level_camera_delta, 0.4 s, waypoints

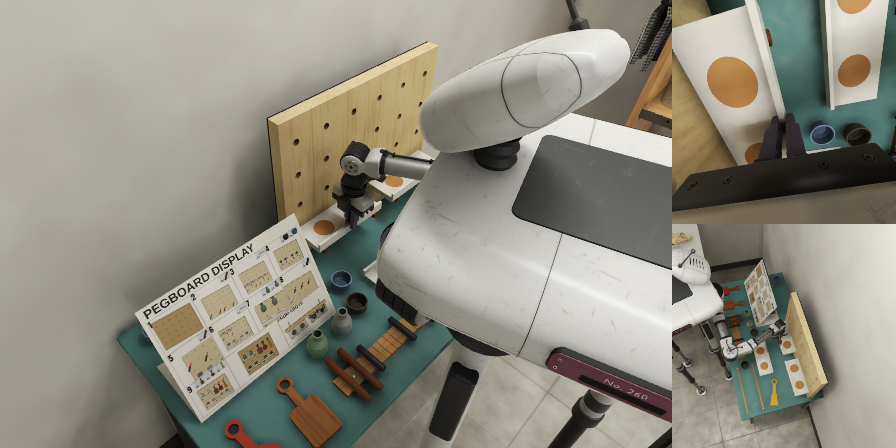R 51 928 959, -2 100 2, 71 3 -71, 8. Base. Camera 1801, 1 70 72, 100 -1 0

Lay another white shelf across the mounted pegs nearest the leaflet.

R500501499500500500512 B500500500
